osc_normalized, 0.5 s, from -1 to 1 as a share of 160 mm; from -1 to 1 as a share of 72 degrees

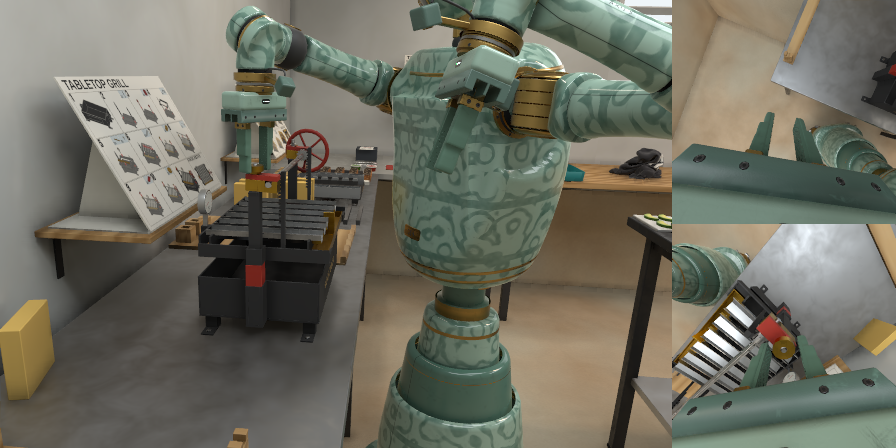R 504 40 330, 1 0 -100, 86 51 1, 38. L 400 431 391, 37 0 -93, -32 -94 -13, 28. Base. Camera 769 944 484, -41 -87 -27, -91 41 3

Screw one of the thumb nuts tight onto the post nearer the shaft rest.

[0.002, 0.000, 0.001, 0.000, 0.001, -0.087, 1.00, 0.000, 0.000, 0.000, 0.000, 0.000, 0.000, 0.49, 0.000, 0.000, 0.000]
